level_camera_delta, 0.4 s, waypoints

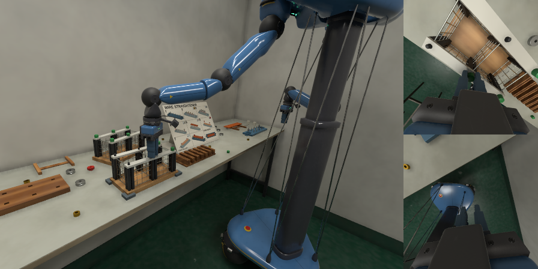R 643 275 1349, 0 100 1, 83 0 56, 19. L -178 305 683, 0 100 -1, 19 0 98, 17. Base. Camera 439, 2 30 95, 100 -7 0

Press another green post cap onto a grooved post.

R499500500 L500496500500500500483 B500500500
